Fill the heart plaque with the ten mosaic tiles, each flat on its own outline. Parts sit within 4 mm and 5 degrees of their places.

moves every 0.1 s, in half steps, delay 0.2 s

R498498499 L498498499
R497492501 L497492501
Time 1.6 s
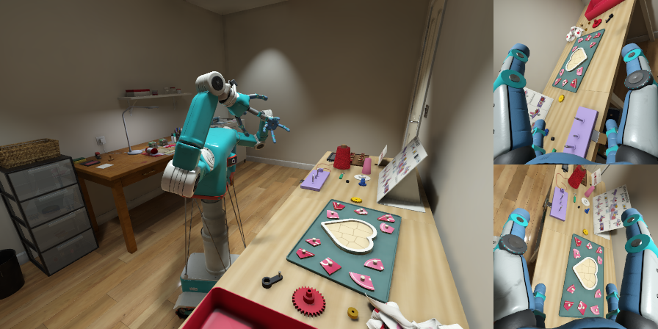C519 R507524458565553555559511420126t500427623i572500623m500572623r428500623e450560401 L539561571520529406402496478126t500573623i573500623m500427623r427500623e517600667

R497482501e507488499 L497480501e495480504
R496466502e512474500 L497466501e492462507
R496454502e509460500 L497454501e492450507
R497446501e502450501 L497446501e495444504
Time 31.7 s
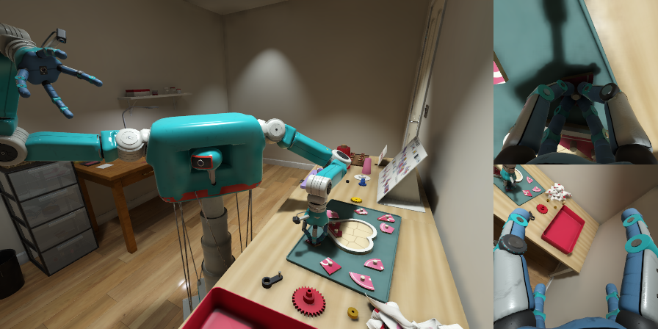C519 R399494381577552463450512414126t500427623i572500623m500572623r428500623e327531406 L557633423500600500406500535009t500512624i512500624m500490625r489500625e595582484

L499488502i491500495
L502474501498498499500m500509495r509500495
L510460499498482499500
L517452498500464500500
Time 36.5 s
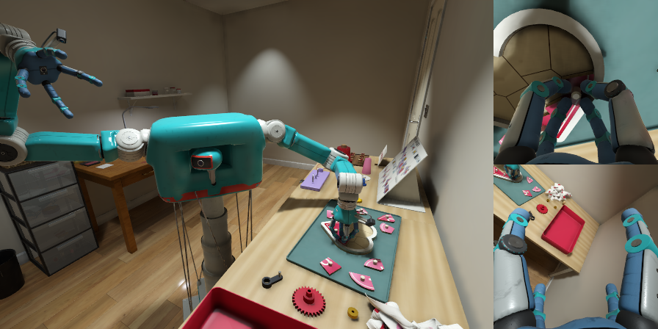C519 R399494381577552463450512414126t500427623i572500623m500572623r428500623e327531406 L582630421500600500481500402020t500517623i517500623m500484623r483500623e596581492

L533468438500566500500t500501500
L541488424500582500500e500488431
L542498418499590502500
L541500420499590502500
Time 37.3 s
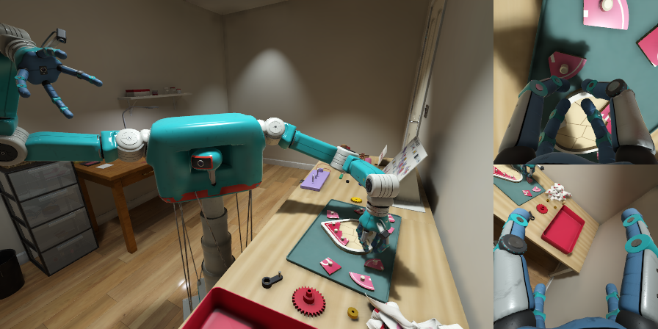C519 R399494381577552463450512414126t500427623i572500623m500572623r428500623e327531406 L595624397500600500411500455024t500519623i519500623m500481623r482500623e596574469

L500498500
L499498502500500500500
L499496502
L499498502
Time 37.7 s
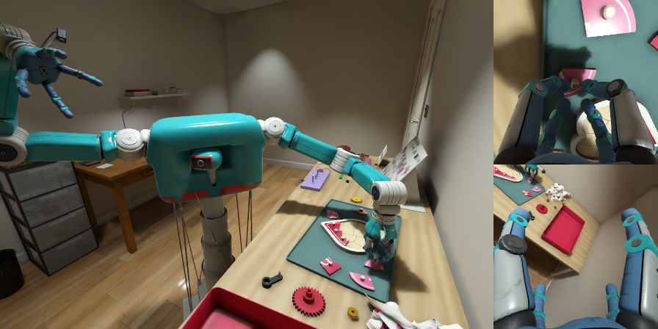C519 R399494381577552463450512414126t500427623i572500623m500572623r428500623e327531406 L597626393500600500405500468024t500519623i519500623m500481623r482500623e595574466

L501508503
L502520501t500496500i496500500m500505500r504500500
L502524501t500495500i495500500r505500500
L500522500t500495500i495500500m500506500r505500500
L500516500t500495500i495500500m500506500r506500500
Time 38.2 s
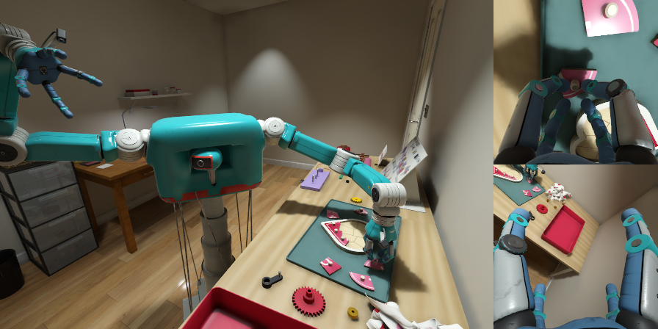C519 R399494381577552463450512414126t500427623i572500623m500572623r428500623e327531406 L597628394500600500405500468024t500519623i519500623m500481623r482500623e595575466

L500508500t500495500i495500500m500506500r506500500
Lt500495500i495500500m500506500r506500500
Lt500499500i494500500m500501500r501500500
Lt500498499i497500499m500505498r504500498
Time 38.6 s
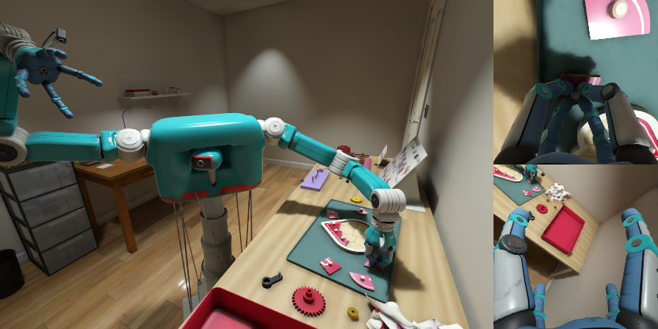C519 R399494381577552463450512414126t500427623i572500623m500572623r428500623e327531406 L597633393500600500405500468010t500512623i513500623m500488624r488500624e594576465

Lt500494497i492500496m500510495r509500495
L499498502t500495497i494500495m500509495
L499488502i494500496r508500496
L501476503500498500500
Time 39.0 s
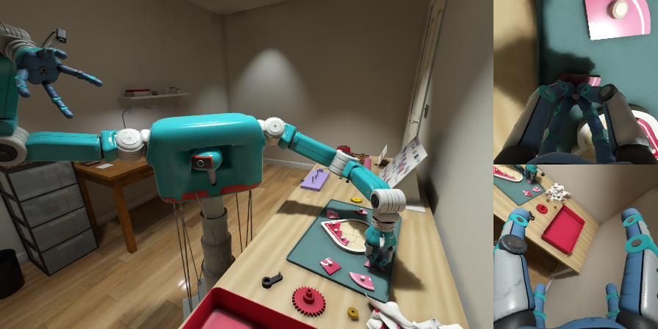C519 R399494381577552463450512414126t500427623i572500623m500572623r428500623e327531406 L597633393500600500405500468008t500511624i510500624m500489624r489500624e594576465

L500464504500486500500m500507496
L498460508500472500500
L495464513500452500500e503500511
L494472519500436500500e501508514
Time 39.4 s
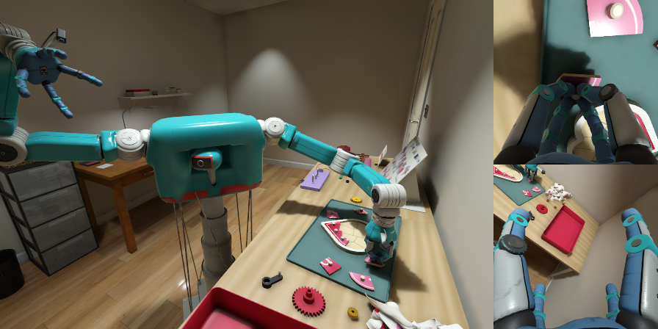C519 R399494381577552463450512414126t500427623i572500623m500572623r428500623e327531406 L597628394500600500408500461008t500511623i511500623m500490624r489500624e595575466

L491480525500420500500
L491484527501408498500
L491490527503402499500
L491496527501400498500
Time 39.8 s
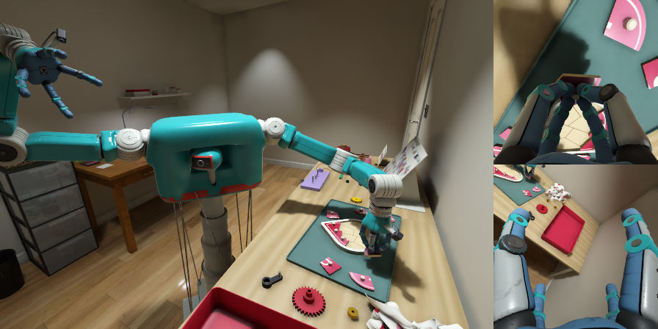C519 R399494381577552463450512414126t500427623i572500623m500572623r428500623e327531406 L596623398500600500438500421008t500511623i511500623m500489624r489500624e596575469

L490498529501400498500t500494498i493500497m500509496r509500496e503508527
L490498529500400500500t500494497i492500496r510500495e503506527
L491496527500400500500m500510495e506498526
L490498526501400498500e506496526
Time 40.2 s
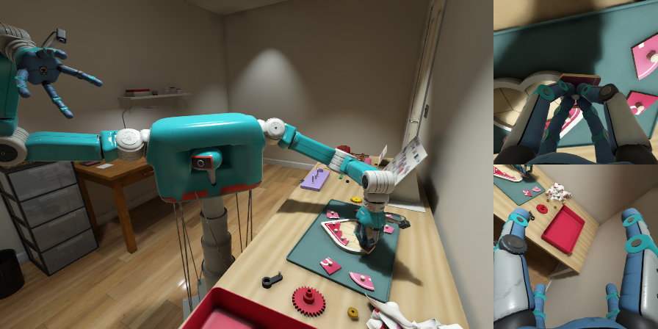C519 R399494381577552463450512414126t500427623i572500623m500572623r428500623e327531406 L594622404500600500507500400008t500511623i511500623m500489624r489500624e596577475

L490502529501400498500t500494497
L491504527500402500500e501506526
L491508525500412500500e502502524
L493512521500426500500e500504521
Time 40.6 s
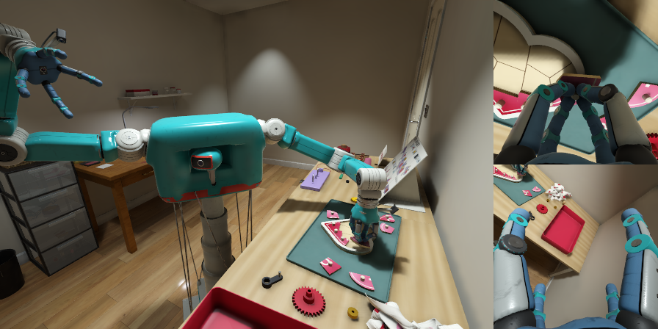C519 R399494381577552463451512414126t500427623i572500623m500572623r428500623e327531406 L592622409500600500565500424007t500510623i511500623m500490624r489500624e597578480

L495512518501442498500
L496506511500460500500
L499502506500478500500
hold
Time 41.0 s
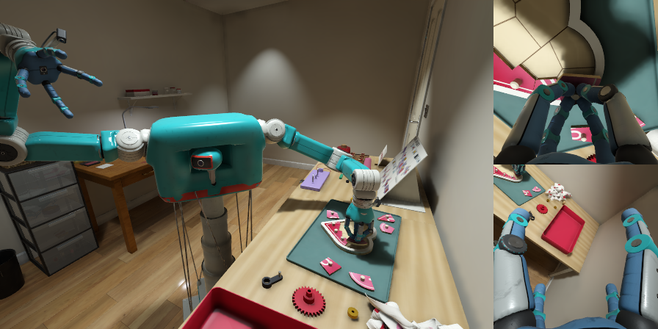C519 R399494381577552463450512414126t500427623i572500623m500572623r428500623e327531406 L590625414500600500596500473007t500510623i511500623m500490624r489500624e597579485

hold
L499506502500498500500
L497514501500496500500
L497516501500496500500
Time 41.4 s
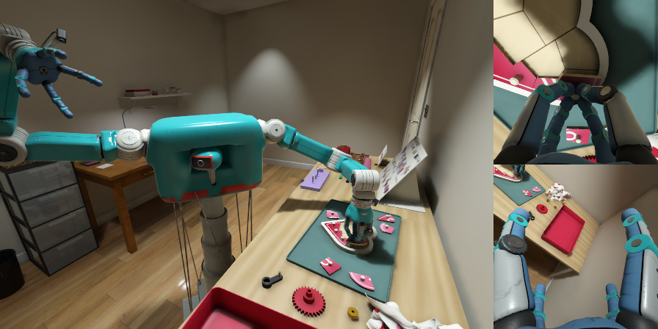C519 R399494381577552463450512414126t500427623i572500623m500572623r428500623e327531406 L590625414500600500598500480007t500510623i511500623m500490624r489500624e596580486

L500514500
L502510501
L500508500
hold
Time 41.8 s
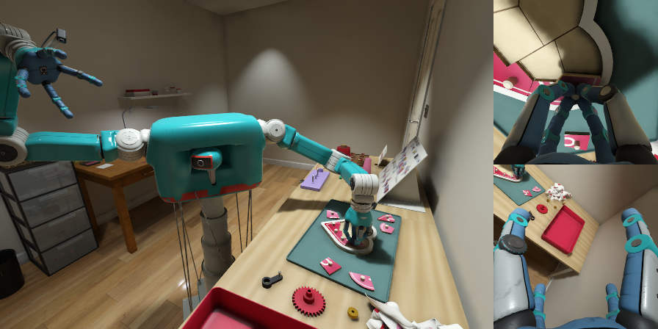C519 R399494381577552463450512414126t500427623i572500623m500572623r428500623e327531406 L590629414500600500598500482007t500510623i511500623m500490624r489500624e596581486

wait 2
L499498502
L497500501
hold
L497502501t500495498i494500497m500508497r507500497
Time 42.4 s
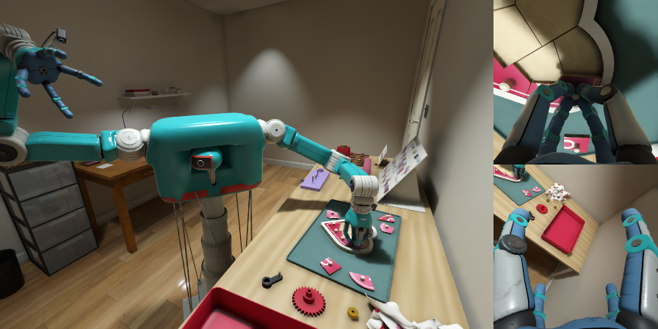C519 R399494381577552463450512414126t500427623i572500623m500572623r428500623e327531406 L590630414500600500598500482007t500510623i511500623m500490624r489500624e595582486

Lt500498499i498500499m500503499r503500499
Lt500501500i501500500m500499500r499500500
Lt500502500i502500500m500498500r498500500
Lt500503500i503500500m500496500r496500500
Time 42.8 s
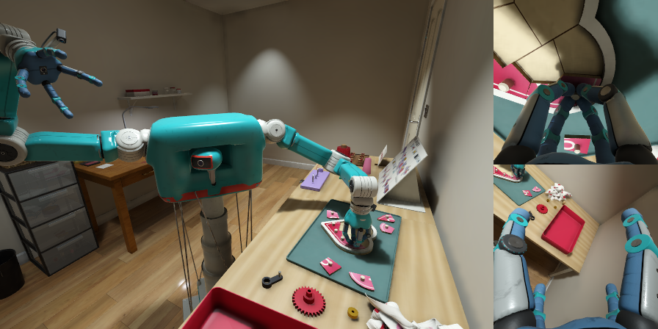C519 R399494381577552463450512414126t500427623i572500623m500572623r428500623e327531406 L590631414500600500598500482009t500511623i511500623m500489624r489500624e595582486

Lt500504500i504500500m500495500r496500500
Lt500504500i504500500r495500500
L500496500m500497500
Lr498500500
Lm500499499
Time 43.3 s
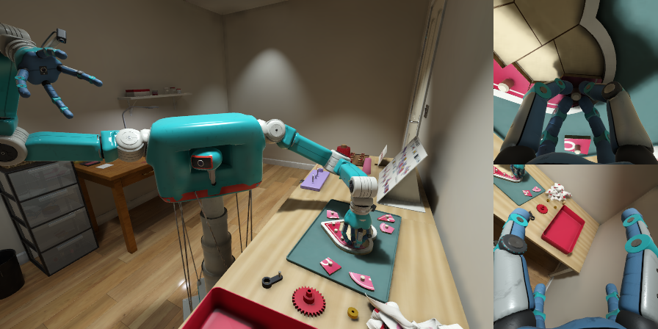C519 R399494381577552463450512414126t500427623i572500623m500572623r428500623e327531406 L590631414500600500598500482017t500515623i515500623m500485624r485500624e595582486

Lr500500499
hold
L499494502
L499484502
L499472497500498500500t500502500i502500500m500498500r498500500
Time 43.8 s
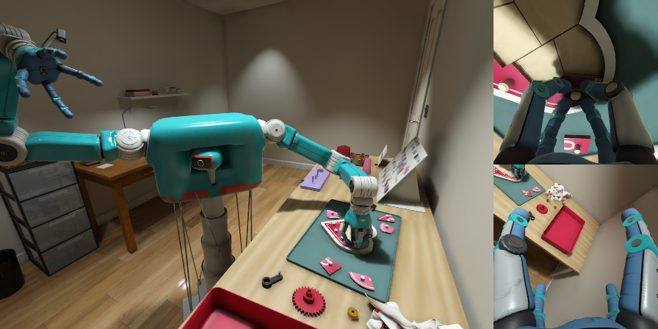C519 R399494381577552463450512414126t500427623i572500623m500572623r428500623e327531406 L590631414500600500598500482020t500517623i516500623m500483623r483500623e595582486

L493460475500486500500
L486456448500474500500e502482444
L476470422500460500500e494486418
L472488404500450500500e483488401
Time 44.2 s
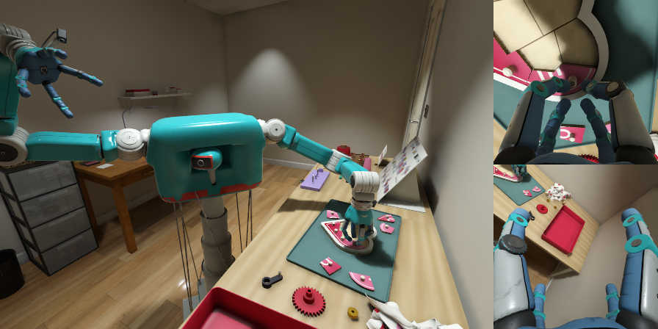C519 R399494381577552463450512414126t500427623i572500623m500572623r428500623e327531406 L589625411500600500599500489023t500518623i518500623m500482623r482500623e596581483

L469498397500446500500e470498395
L470498398501446498500
L472512415501454498500
L478524437498466499500
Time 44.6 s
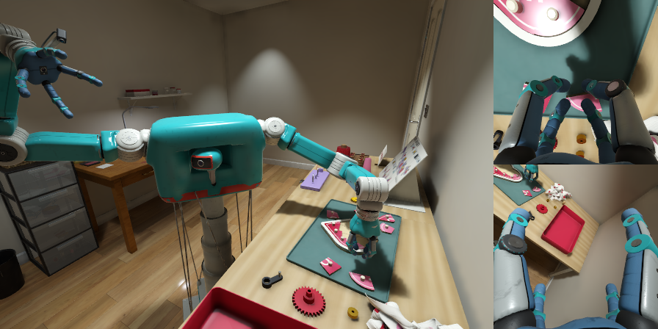C519 R399494381577552463450512414126t500427623i572500623m500572623r428500623e327531406 L583623390500600500597500525024t500519624i518500623m500481623r481500623e592578464

L488520468498482499500
hold
hold
L502496501
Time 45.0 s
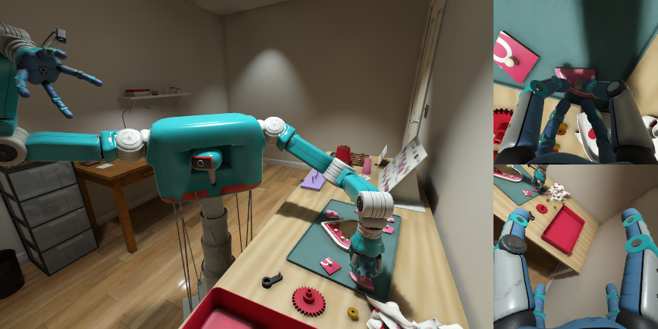C519 R399494381577552463450512414126t500427623i572500623m500572623r428500623e327531406 L579626378500600501589500545024t500519623i518500623m500481623r481500623e585580450

hold
hold
L502508501
L504520498t500495500i495500500m500504500r504500500
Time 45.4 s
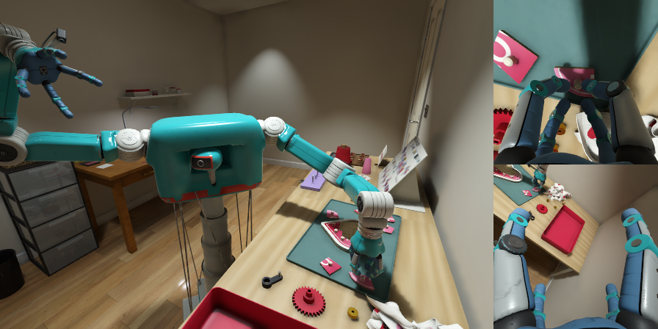C519 R399494381577552463450512414126t500427623i572500623m500572623r428500623e327531406 L579626378500600500589500545024t500519624i518500623m500481623r481500623e585580450

L504526498t500494500m500505500
L503522499499500502500t500494500i494500500r504500500
L501516503t500494500i494500500m500505500r505500500
L499508502t500494500i494500500m500505500r505500500
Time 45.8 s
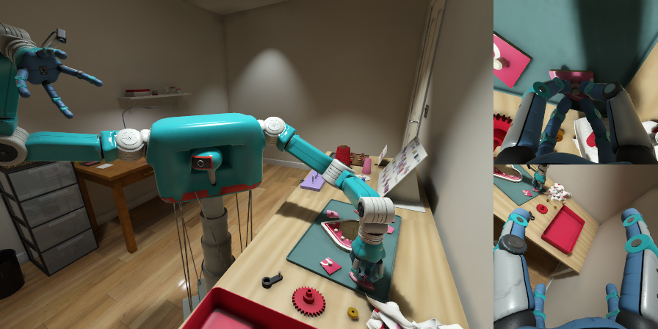C519 R399494381577552463450512414126t500427623i572500623m500572623r428500623e327531406 L580631378500600500589500545016t500514624i515500624m500484623r484500623e584581450

L498502499t500494499i494500499m500505500r505500500
Lt500499499i498500499m500501500r505500500
Lt500497498i496500498m500504498r502500499
Lt500493496i491500495m500509495r507500496
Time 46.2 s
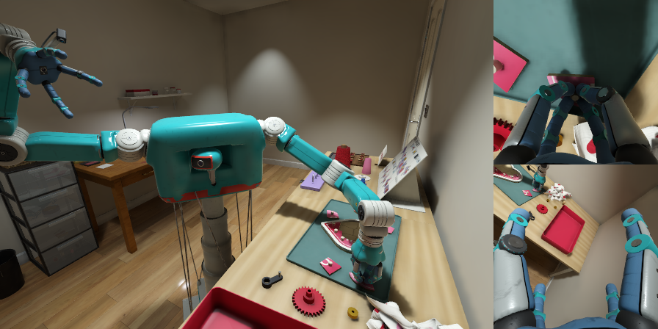C519 R399494381577552463450512414126t500427623i572500623m500572623r428500623e327531406 L580633378500600500589500545009t500510624i511500624m500487624r488500624e583582450

L499498502t500494497i492500496m500508496r506500496
L499488502
L501474503t500495498
L505460507500510500500i493500497
L509454517500524500500
L513458526498540499500
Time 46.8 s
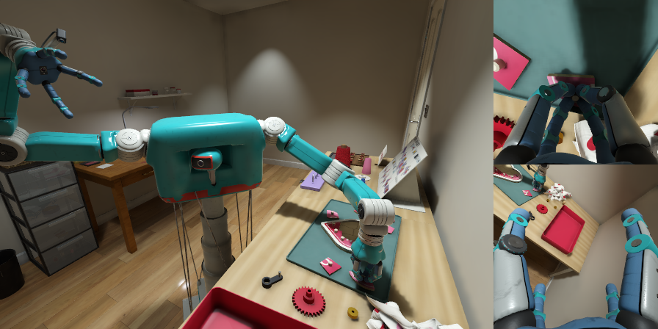C519 R399494381577552463450512414126t500427623i572500623m500572623r428500623e327531406 L580631378500600500589500545008t500509623i510500623m500488623r489500623e584581450

L515468534500552500500
L521482544500566500500
L526492552499580502500
L527496557499590502500
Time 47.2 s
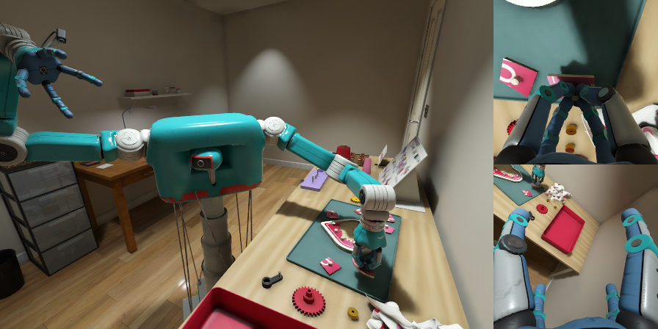C519 R399494381577552463450512414126t500427623i572500623m500572623r428500623e327531406 L582623381500600499597500524008t500509624i510500624m500488623r489500623e589577454

L530498561500596500500
L531498563500598500500
L531498563500600500500t500494497m500508496e524478562
L530496561499600502500i492500496m500509496r508500496e521476560
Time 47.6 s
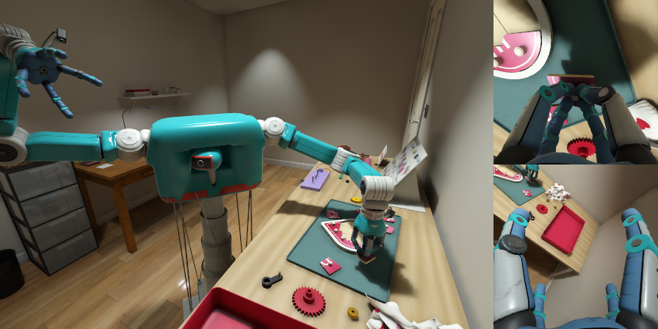C519 R399494381577552463451512414126t500427623i572500623m500572623r428500623e327531406 L588622394500600500590500457008t500509624i510500624m500488623r489500623e596572466

L532496562499600502500t500493497i491500496e520470562
L532496562500600500500i491500495m500510495
L531498563500600500500
L531498563500600500500
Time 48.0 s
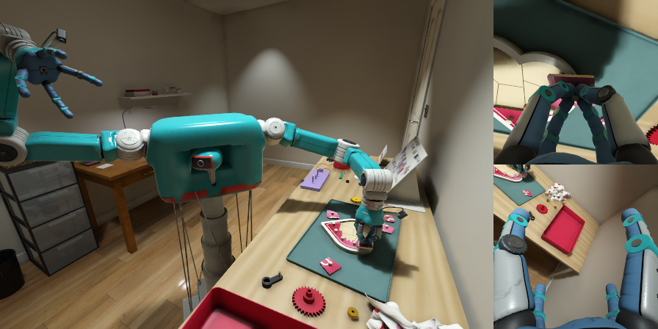C519 R399494381577552463451512414126t500427623i572500623m500572623r428500623e327531406 L594622406500600500546500411007t500509624i510500624m500488623r489500623e601567480

L531498563500600500500
L531498563500600500500
L530496561500598500500
L529496558500594500500
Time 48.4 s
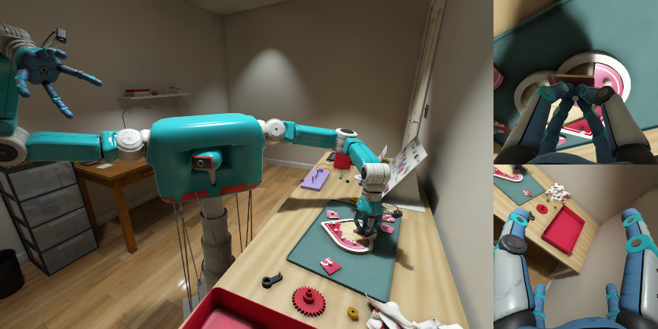C519 R399494381577552463451512414126t500427623i572500623m500572623r428500623e327531406 L601622421500600500466500406007t500509624i509500623m500488623r489500623e603558493

L527498554500586500500
L523504545500574500500
L518510538500562500500
L515514529502546501500
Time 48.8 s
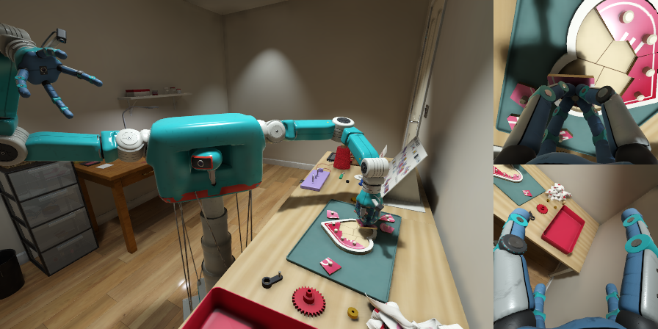C519 R399494381577552463451512414126t500427623i572500623m500572623r428500623e327531406 L607622433500600500414500448007t500509624i509500623m500488623r489500623e603547503

L510514522502532501500
L505508512500518500500
hold
hold
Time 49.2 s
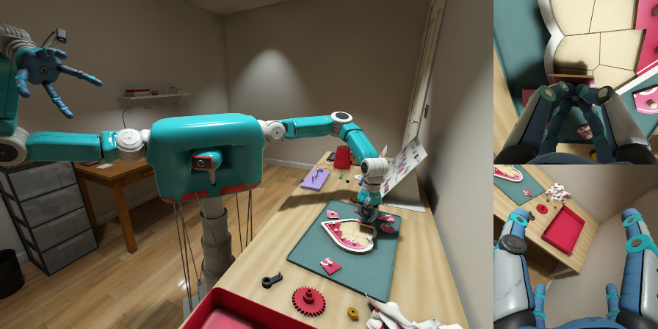C519 R399494381577552463451512414126t500427623i572500623m500572623r428500623e327531406 L611625440500600500402500482007t500509624i509500623m500488623r489500623e603544506

hold
L497506498
L494512499500502500500
L496516500
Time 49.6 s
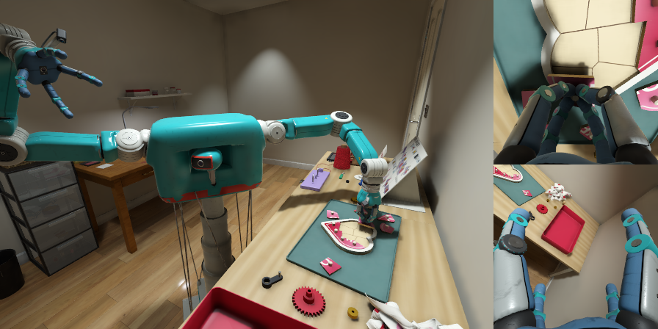C519 R399494381577552463450512414126t500427623i572500623m500572623r428500623e327531406 L611626440500600500401500485007t500509624i509500623m500488623r489500623e603543506

L497514501
L499510502t500493496i492500496m499510495r509500495
L500508500
hold
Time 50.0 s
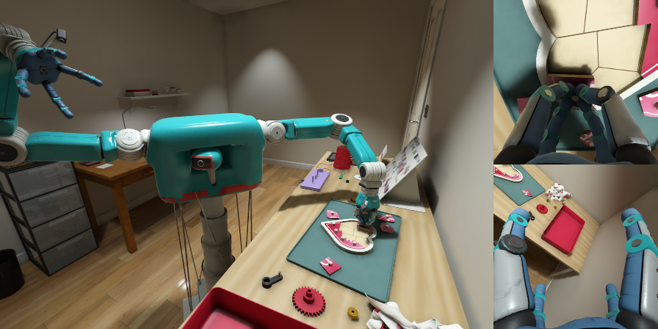C519 R399494381577552463450512414126t500427623i572500623m500572623r428500623e327531406 L610629440500600500401500486007t500509624i509500623m500488623r489500623e603546506

hold
hold
L502498504
L504500505
L505502503
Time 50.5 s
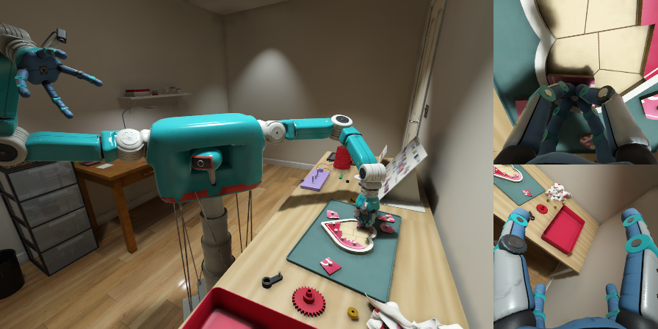C519 R399494381577552463450512414126t500427623i572500623m500572623r428500623e327531406 L610630440500600500401500486007t500509624i510500623m500488623r489500623e603547506

L502502501t500495497i494499497m499508496r506499497
Lt500498499i498500499m500503499r502500499
Lt500501500i501500500m500499500r499500500
Lt500502500i502500500m500498500r498500500
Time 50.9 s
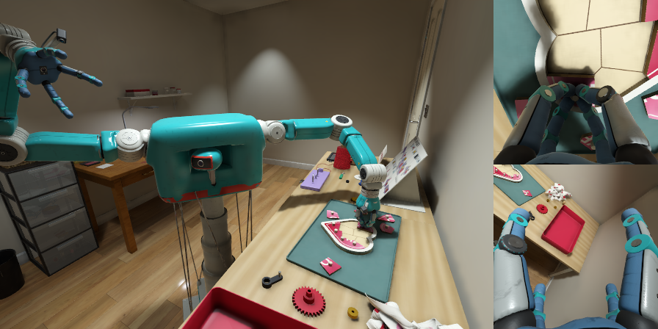C519 R399494381577552463450512414126t500427623i572500623m500572623r428500623e327531406 L611631440500600500401500486007t500509624i510500623m500488623r489500623e603548506

Lt500503500i503500500m500497500r497500500
Lt500504500i504500500m500496500r496500500
Lt500506500i505500500m500495500r495500500
Lm500498500r498500500
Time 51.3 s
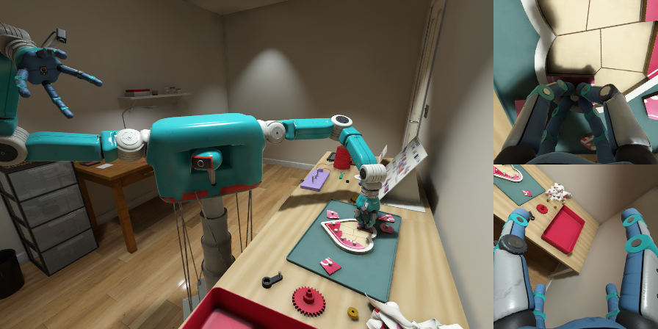C519 R399494381577552463450512414126t500427623i572500623m500572623r428500623e327531406 L611631440500600500401500486013t500512624i512500624m500485624r486500623e603548506

hold
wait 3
L500494500
L500484500
L504474500t500502499i502500499m500499499r498500500
